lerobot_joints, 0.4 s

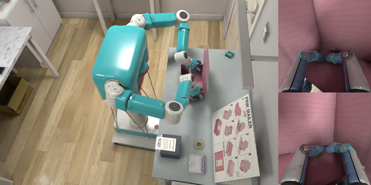R joints 84 27 -90 96 -121 69 -47, 486 -29 830, 39 6 -92, 73 -62 27, 11, tips 0 -11 122, 12 0 119, 0 13 122, -14 0 119. L joints 67 45 -81 119 -144 94 -43, 465 193 837, 55 23 -81, -52 -67 -54, 16, tips 0 11 117, 10 0 117, 0 -19 120, -15 0 119. Torso joints 415. Base. Camera 425 -821 2160, -21 49 -85, 97 21 -12
{"right_j1.pos": 84.4, "right_j2.pos": 27.5, "right_j3.pos": -90.1, "right_j4.pos": 96.4, "right_j5.pos": -120.9, "right_j6.pos": 69.0, "right_j7.pos": -47.2, "right_grip.pos": 8, "right_thumb_x.pos": 0.0, "right_thumb_y.pos": -11.0, "right_thumb_z.pos": 121.8, "right_index_x.pos": 12.2, "right_index_y.pos": 0.0, "right_index_z.pos": 118.6, "right_middle_x.pos": 0.0, "right_middle_y.pos": 13.1, "right_middle_z.pos": 122.2, "right_ring_x.pos": -13.8, "right_ring_y.pos": 0.0, "right_ring_z.pos": 118.5, "left_j1.pos": 67.2, "left_j2.pos": 45.1, "left_j3.pos": -81.0, "left_j4.pos": 118.6, "left_j5.pos": -143.6, "left_j6.pos": 94.1, "left_j7.pos": -42.8, "left_grip.pos": 13, "left_thumb_x.pos": 0.0, "left_thumb_y.pos": 10.7, "left_thumb_z.pos": 117.3, "left_index_x.pos": 9.7, "left_index_y.pos": 0.0, "left_index_z.pos": 117.4, "left_middle_x.pos": 0.0, "left_middle_y.pos": -18.8, "left_middle_z.pos": 120.3, "left_ring_x.pos": -15.2, "left_ring_y.pos": 0.0, "left_ring_z.pos": 118.6, "t1.pos": 414.8, "forward.pos": 0.0, "left.pos": 0.0, "turn_left.pos": 0.0}

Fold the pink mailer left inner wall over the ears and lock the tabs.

{"right_j1.pos": 84.5, "right_j2.pos": 27.4, "right_j3.pos": -89.9, "right_j4.pos": 96.4, "right_j5.pos": -120.9, "right_j6.pos": 68.7, "right_j7.pos": -47.3, "right_grip.pos": 0, "right_thumb_x.pos": 0.0, "right_thumb_y.pos": 6.9, "right_thumb_z.pos": 109.9, "right_index_x.pos": -4.8, "right_index_y.pos": 0.0, "right_index_z.pos": 106.7, "right_middle_x.pos": 0.0, "right_middle_y.pos": -14.9, "right_middle_z.pos": 102.1, "right_ring_x.pos": 3.1, "right_ring_y.pos": 0.0, "right_ring_z.pos": 108.5, "left_j1.pos": 66.2, "left_j2.pos": 44.2, "left_j3.pos": -82.6, "left_j4.pos": 117.5, "left_j5.pos": -146.0, "left_j6.pos": 93.2, "left_j7.pos": -42.2, "left_grip.pos": 19, "left_thumb_x.pos": 0.0, "left_thumb_y.pos": 15.9, "left_thumb_z.pos": 117.4, "left_index_x.pos": 15.2, "left_index_y.pos": 0.0, "left_index_z.pos": 118.4, "left_middle_x.pos": 0.0, "left_middle_y.pos": -23.2, "left_middle_z.pos": 120.8, "left_ring_x.pos": -20.1, "left_ring_y.pos": 0.0, "left_ring_z.pos": 119.1, "t1.pos": 414.2, "forward.pos": -0.1, "left.pos": 0.0, "turn_left.pos": 0.0}
